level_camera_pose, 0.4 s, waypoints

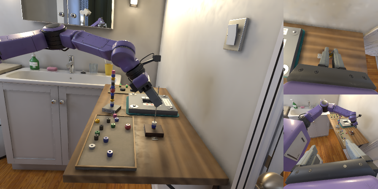R -408 -61 212, 23 50 83, 96 -25 -11, 94. L 79 224 625, 65 76 0, 0 0 -100, 16. Camera 1216, 3 31 95, 100 -9 0
R398485303523550583596475489094 L520556406565576500500500400016

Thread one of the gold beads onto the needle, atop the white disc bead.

L520572406564576500499500400011
